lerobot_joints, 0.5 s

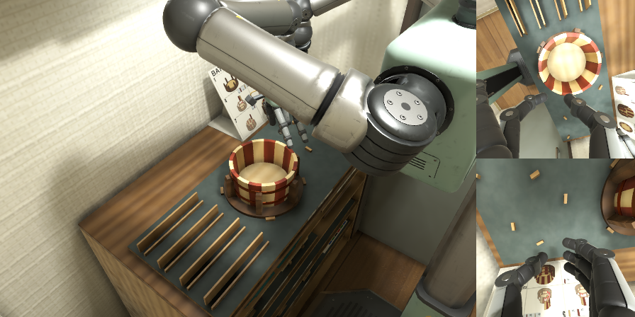R joints 98 39 -118 91 -66 6 53, 563 -262 199, 0 0 -100, 3 100 0, 24, tips 0 -22 145, 23 20 146, 0 20 146, -23 20 146. L joints 110 15 -109 115 -70 12 -12, 428 28 308, 0 0 -100, 93 -36 0, 25, tips 0 23 145, 23 -102 129, 0 -21 146, -23 -103 129. Torso joints 930. Base. Camera -62 683 951, 51 -52 -68, -74 -67 -5
{"right_j1.pos": 97.8, "right_j2.pos": 38.8, "right_j3.pos": -118.3, "right_j4.pos": 90.7, "right_j5.pos": -66.3, "right_j6.pos": 5.6, "right_j7.pos": 53.2, "right_grip.pos": 19, "right_thumb_x.pos": 0.0, "right_thumb_y.pos": -21.9, "right_thumb_z.pos": 144.5, "right_index_x.pos": 23.0, "right_index_y.pos": 19.8, "right_index_z.pos": 146.3, "right_middle_x.pos": 0.0, "right_middle_y.pos": 19.8, "right_middle_z.pos": 146.5, "right_ring_x.pos": -23.0, "right_ring_y.pos": 20.0, "right_ring_z.pos": 146.2, "left_j1.pos": 110.4, "left_j2.pos": 15.3, "left_j3.pos": -108.5, "left_j4.pos": 115.0, "left_j5.pos": -70.3, "left_j6.pos": 12.4, "left_j7.pos": -12.2, "left_grip.pos": 20, "left_thumb_x.pos": 0.0, "left_thumb_y.pos": 22.5, "left_thumb_z.pos": 144.7, "left_index_x.pos": 23.0, "left_index_y.pos": -102.4, "left_index_z.pos": 129.1, "left_middle_x.pos": 0.0, "left_middle_y.pos": -20.5, "left_middle_z.pos": 146.0, "left_ring_x.pos": -23.0, "left_ring_y.pos": -102.6, "left_ring_z.pos": 129.2, "t1.pos": 930.1, "forward.pos": 0.0, "left.pos": 0.0, "turn_left.pos": 0.0}

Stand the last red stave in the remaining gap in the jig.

{"done": true}
